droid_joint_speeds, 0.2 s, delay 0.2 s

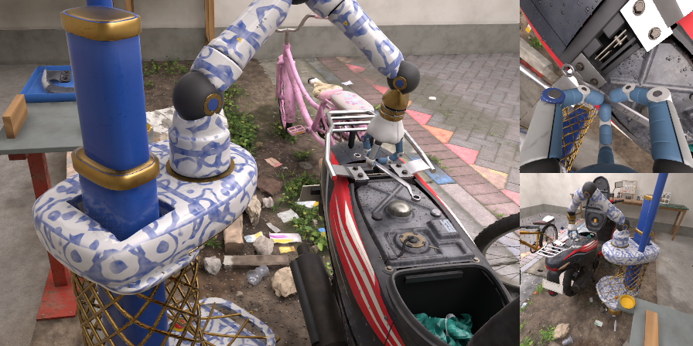R joints 8 44 -44 103 48 59 35, 430 -259 85, 6 18 -98, -35 -92 -19, 11, tips 0 -13 129, 13 6 132, -12 5 132. Torso joints 479. Base. Camera -671 -775 705, 68 55 -49, 64 -76 3

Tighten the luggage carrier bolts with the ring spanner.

[0.06, 0.02, 0.03, -0.08, -0.06, 0.05, -0.13, 1.00, 0.000, 0.000, 0.000, 0.000, 0.000, 0.000, 0.000, 0.000, 0.000, 0.000, 0.000, 0.000, 0.00]
